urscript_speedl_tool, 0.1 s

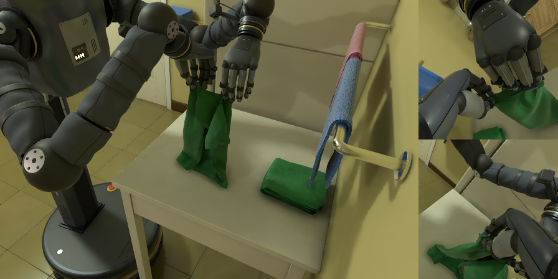R -24 337 658, 16 98 9, 42 -15 90, 0, tips 15 42 122, 21 56 125, 4 54 125, -12 50 122, -27 52 109. L 62 341 620, -6 99 -13, 35 14 93, 0, tips 16 -43 122, 21 -58 125, 4 -57 124, -12 -54 122, -27 -56 110. Base. Camera 1422, 2 61 79, 100 -4 0

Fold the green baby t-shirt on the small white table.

speedl(in_tool([-0.012, -0.054, -0.079, -0.11, -0.01, 0.01]), a=5) # right
rq_move(255) # right
set_thumb([0.000, 0.000, 0.000]) # right
set_index([0.000, 0.000, 0.000]) # right
set_middle([0.000, 0.000, 0.000]) # right
set_ring([0.000, 0.000, 0.000]) # right
set_little([0.000, 0.000, 0.000]) # right
speedl(in_tool([-0.002, -0.086, -0.061, 0.03, 0.01, 0.01]), a=5) # left
rq_move(255) # left
set_thumb([0.000, 0.000, 0.000]) # left
set_index([0.000, 0.000, 0.000]) # left
set_middle([0.000, 0.000, 0.000]) # left
set_ring([0.000, 0.000, 0.000]) # left
set_little([0.000, 0.000, 0.000]) # left
set_base([0.000, 0.000, 0.00])
